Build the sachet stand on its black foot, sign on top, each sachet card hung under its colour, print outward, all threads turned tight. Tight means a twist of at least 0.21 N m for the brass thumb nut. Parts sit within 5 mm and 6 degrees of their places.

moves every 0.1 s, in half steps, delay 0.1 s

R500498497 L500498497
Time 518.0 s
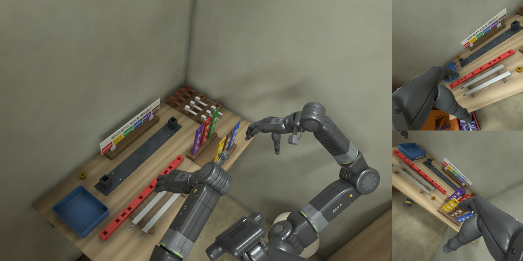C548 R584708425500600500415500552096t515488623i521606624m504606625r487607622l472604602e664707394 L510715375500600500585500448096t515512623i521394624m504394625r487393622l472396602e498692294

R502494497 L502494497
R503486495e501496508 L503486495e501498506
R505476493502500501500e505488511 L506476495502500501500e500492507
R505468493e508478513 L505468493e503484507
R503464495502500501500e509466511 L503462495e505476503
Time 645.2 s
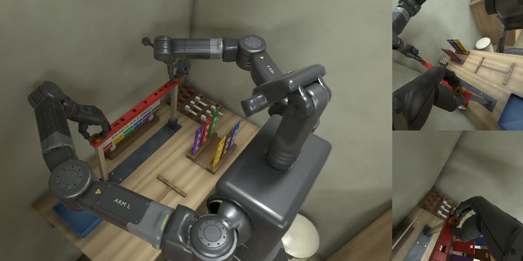C548 R503704505501600500564499577019t514529624i524565626m506562624r490543556l478542551e565649477 L440705418502600500406502465020t516471624i524437625m506436625r490457556l478458551e451659346

hold
Rt504511497m500499500 Li498509497
Lt500484495
R501496496
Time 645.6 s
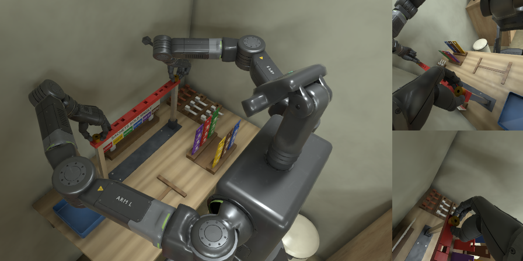C548 R503704505500600500565500576020t515529624i524565626m506562624r490543556l478542551e565650477 L440705418501600500406501465020t516471624i524437625m506435625r490457556l478458551e451659346

Lt500486496i499508498m500507498
Li499507498
R502496497
Lm500507497
hold
Rt503511497m500498499 Lt499488497i499507498
Rt501505499i499495499m500499500 Lt500494499i499503499m500503499
R501494498501498498500t500499500i500501500m500501500 L502496497502498501500t500500499i500499500m500500501
R501494498500472500500e518474503 L501496496500472503500t500501500m500499500
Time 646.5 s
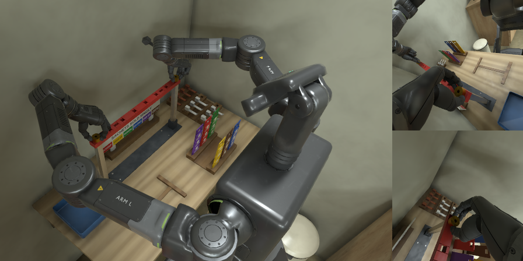C548 R503704505500600500564500576020t515529624i524565626m506562624r490543556l478542551e565649478 L440704418501600500406500465021t515472624i524436625m506435625r490457556l478458551e451659346

R500496497500432500500t500499500i500502500m500502500 L501498496499432502500t500501500i500498500m500498500
R504496495498404499500t500498500i500502500m500503500 L501498493500404500500t500501500i500498500m500498499e466506390
R502496494498394499500t500497500i500503500m500504500 L502496494503394500500t500503500i500496500m500497500
R502496497500398500500t500497500i500503500 L504496495503398500500m500497500
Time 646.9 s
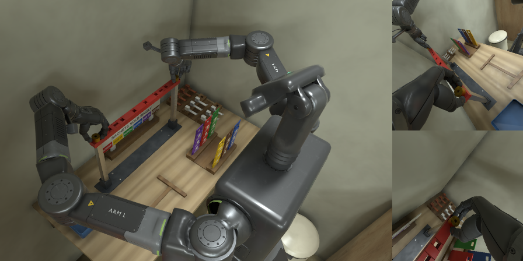C548 R504704505501600500521500598025t515526624i524568626m506565624r490543556l478542551e579646480 L439704418499600499433499426026t515474624i524434625m506432625r490457556l478458551e445660327

R500498500499404502500m500503501r500498503l500499503 L504498498501402498500
R500498500499410502500r500499503 L503498500501410498500i500499500r500501502l500501501e494466455
R500500500499414502500i499500500m500502501r500497504l501498506 L503500500501414498500l500500502
R501498498499416502500r500499505l500499503 L501498498503416500500r500502506l501502505
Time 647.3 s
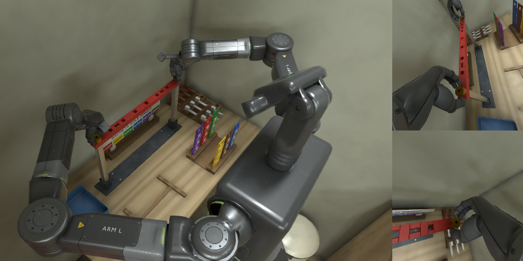C548 R503704505501600500456501590031t515524624i524571626m506568625r490542559l478541553e595648482 L440704418500600499493499400031t515476624i524431625m506430625r490457557l478459552e443654316

R501496498499416502500r500500504l500500503e547506498 L502498497502416501500r500501504l500501503e499482502
R501498498499416502500r500500504l500500502 L501496498500414500500l501503504
R501498498500416500500i500499500r500500502 L500496500500414500500r500502504l501502503
R501498498500416500500r500500502l501500502 L500496500500414500500l501501503
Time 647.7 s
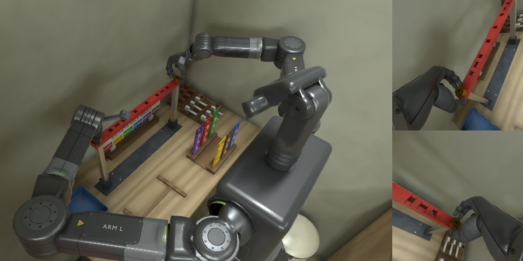C548 R503704505501600500414501551031t515524624i523570626m506569625r490541564l478540557e602650481 L440704418500600500549500413031t515476624i524431625m506430625r490459561l478461556e443651319

R501498498500416500500r500500502 L500500497500416500500
R498496499499414502500l501500501 L500500497500414500500r500500502e509494563
R500496497500410500500e458532503 L500498497500410500500l500499501
R501496496500406500500l500499501 L501498498500406500500r500499501e520494582
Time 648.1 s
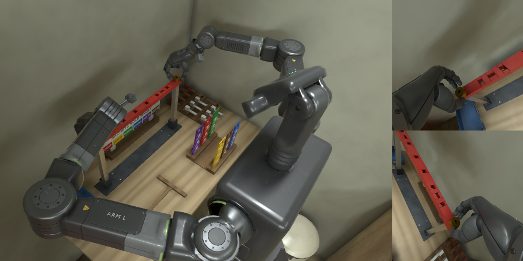C548 R503704505501600500400501495031t515524624i523570626m506569625r490541566l479540559e598653482 L440704418500600500589500455031t515476624i524431625m506430625r490461565l479461559e445650330

R502502494500400500500 L502500497500400500500l500500501
R500494497499396502500 L501496498500396500500
R499500494500392500500 L502502497498394499500
R499496494500404500500 L502500497498404499500
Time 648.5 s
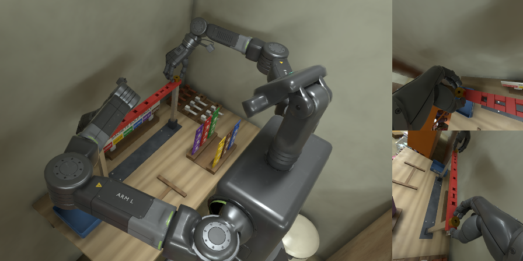C548 R504704505500600500427500432031t515524624i523570626m506569625r490540566l478539560e579657481 L440704418500600501597500523031t515476624i524431625m506430625r490460566l479461560e452652348

R501496493500440500500e416490478 L502500494500442500500e534460551
L502496494500478500500
hold
L505498496
